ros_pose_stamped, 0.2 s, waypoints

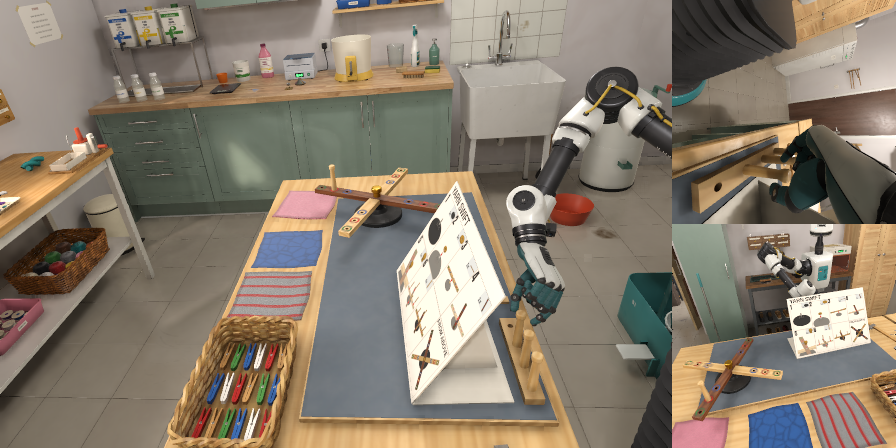R 443 -190 114, 52 23 -82, -41 91 0, 19, tips 15 23 124, 15 71 126, 7 43 74, -10 40 66, -21 39 60. Base. Camera 841 452 770, -5 -86 -51, -99 11 -10
pose: {position: {x: 0.4434, y: -0.1897, z: 0.1139}, orientation: {x: -0.198, y: 0.934, z: 0.062, w: 0.292}}
gripper: {position: 0.0190}
thumb: {thumb_x: 0.0145, thumb_y: 0.0228, thumb_z: 0.1243}
index: {index_x: 0.0152, index_y: 0.0706, index_z: 0.1258}
middle: {middle_x: 0.0065, middle_y: 0.0431, middle_z: 0.0740}
ring: {ring_x: -0.0098, ring_y: 0.0402, ring_z: 0.0659}
little: {little_x: -0.0215, little_y: 0.0395, little_z: 0.0596}
base: {forward: 0.0000, left: 0.0000, turn_left: 0.000}

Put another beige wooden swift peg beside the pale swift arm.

pose: {position: {x: 0.4523, y: -0.1861, z: 0.1012}, orientation: {x: -0.197, y: 0.933, z: 0.062, w: 0.294}}
gripper: {position: 0.0109}
thumb: {thumb_x: 0.0155, thumb_y: 0.0277, thumb_z: 0.1243}
index: {index_x: 0.0152, index_y: 0.0637, index_z: 0.1258}
middle: {middle_x: 0.0057, middle_y: 0.0434, middle_z: 0.0734}
ring: {ring_x: -0.0099, ring_y: 0.0401, ring_z: 0.0659}
little: {little_x: -0.0210, little_y: 0.0396, little_z: 0.0589}
base: {forward: 0.0001, left: 0.0000, turn_left: 0.000}
